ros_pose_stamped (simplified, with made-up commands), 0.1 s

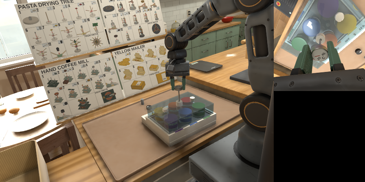R 397 55 209, -11 9 -99, 65 76 0, 33. Base. Camera -220 528 552, 83 -38 -41, -46 -88 -13
pose: {position: {x: 0.3968, y: 0.0548, z: 0.2088}, orientation: {x: -0.347, y: -0.935, z: -0.024, w: 0.070}}
gripper: {position: 0.0329}
base: {forward: 0.0000, left: 0.0000, turn_left: 0.000}

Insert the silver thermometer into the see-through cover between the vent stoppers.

pose: {position: {x: 0.3970, y: 0.0539, z: 0.1918}, orientation: {x: -0.347, y: -0.935, z: -0.024, w: 0.069}}
gripper: {position: 0.0270}
